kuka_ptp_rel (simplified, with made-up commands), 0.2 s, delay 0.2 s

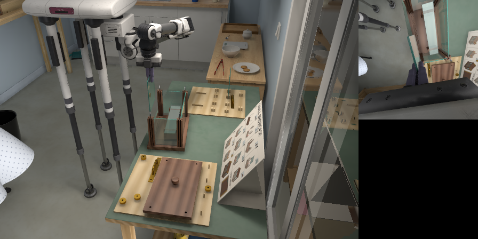R joints 1 113 74 104 63 99 -27, 469 -381 348, 1 0 -100, 100 10 1, 4. Torso joints 648. Base. Camera 873 -1618 965, -18 82 -55, 98 20 -1

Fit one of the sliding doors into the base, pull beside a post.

PTP_REL {A1 0.00, A2 -0.06, A3 0.11, A4 0.03, A5 0.07, A6 -0.08, A7 0.02}
GRIP(0.1)
